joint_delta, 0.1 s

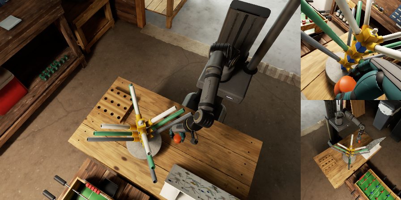R joints 14 41 28 69 132 -71 -68, 606 -45 1024, 18 19 -97, 6 -98 -18, 31, tips 14 17 106, 18 61 107, 3 61 108. Torso joints 576. Base. Camera 920 11 1918, -42 -27 -87, -49 87 -3

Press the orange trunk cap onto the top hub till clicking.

R536525515388495488339485t500523495i499489498m501489497 B500500500
